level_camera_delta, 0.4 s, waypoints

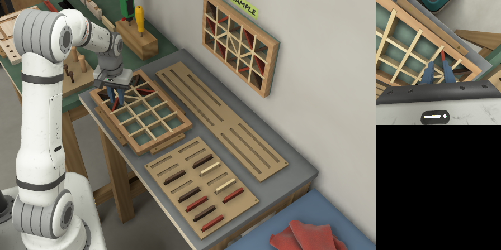R -224 1001 994, 0 100 0, -97 0 23, 20. Camera 1049, 0 75 66, 100 0 0

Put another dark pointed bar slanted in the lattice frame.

R620494404500535501500
